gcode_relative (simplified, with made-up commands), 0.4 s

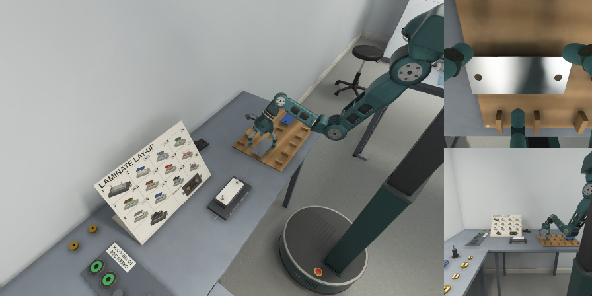R 458 213 52, 0 0 -100, -32 -95 0, 103, tips 0 -60 153, 51 30 153, -52 30 153. Base. Camera -84 947 934, 52 -46 -72, -66 -75 -1

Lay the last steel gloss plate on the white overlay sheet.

G91 G1 X-1.0 Y-0.4 Z-15.0 A0.0 B0.0 C0.0 S93.2
M100 (thumb) 0.0 6.1 0.1
M100 (index) -6.8 -4.4 0.0
M100 (middle) 6.2 -3.9 0.0
